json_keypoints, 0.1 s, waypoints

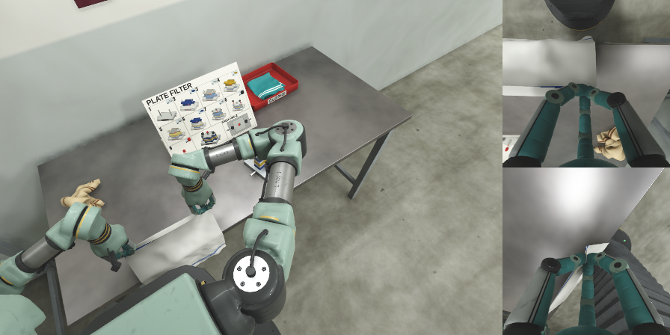R 403 -232 115, -1 0 -100, -100 2 1, 0, tips 0 -8 146, 6 5 146, -4 6 146. L 408 40 116, -1 0 -100, -48 87 0, 0, tips 0 5 147, 8 0 145, -7 -7 146. Base. Camera -36 -182 913, 50 -28 -82, -55 -83 -5
{"right": {"points": [405.1, -232.6, 235.2, 413.5, -232.4, 115.0, 393.5, -232.0, 115.3], "thumb": [0.0, -8.4, 146.1], "index": [6.3, 4.5, 146.5], "middle": [-3.9, 5.6, 146.4]}, "left": {"points": [408.9, 39.9, 235.6, 403.4, 48.7, 115.6, 413.1, 31.2, 115.6], "thumb": [0.0, 4.5, 147.1], "index": [7.7, -0.4, 145.4], "middle": [-6.9, -6.8, 146.2]}, "base": [0.0, 0.0, 0.000]}

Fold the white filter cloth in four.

{"right": {"points": [449.8, -233.4, 215.7, 481.7, -233.5, 95.6, 417.1, -231.6, 95.8], "thumb": [0.0, 22.3, 123.4], "index": [-29.7, -17.0, 109.0], "middle": [30.5, -17.4, 109.2]}, "left": {"points": [454.5, 38.9, 216.5, 438.3, 67.7, 96.6, 469.8, 9.7, 96.5], "thumb": [0.0, -27.8, 121.6], "index": [-28.7, 16.5, 111.0], "middle": [28.1, 16.3, 110.9]}}
